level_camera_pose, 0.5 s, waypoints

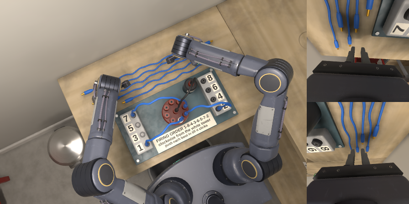R 195 1057 380, 41 89 21, -45 0 89, 19. L -216 1061 161, -29 95 -14, 42 0 -91, 19. Base. Camera 1138, 0 99 16, 100 0 0
R549764345541589521455500589019 L446765290471595486542500409019 B500500500

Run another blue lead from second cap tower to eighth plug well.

R548773350555579527456500590018 L440773297452584476545500410019
